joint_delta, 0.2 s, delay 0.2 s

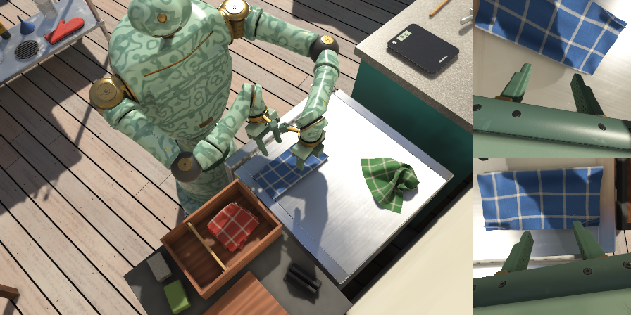R joints 81 -4 -85 102 96 -131 137, 414 97 97, 42 1 -91, 15 -99 6, 60. L joints 90 30 -81 90 120 -114 -75, 533 145 106, 2 -1 -100, -17 99 -1, 60. Torso joints 307. Base. Camera 901 -306 1177, -43 23 -87, 62 77 -10

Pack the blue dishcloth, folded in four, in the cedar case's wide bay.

R487477503468479507570500 L492457509447505481411500 B500500500
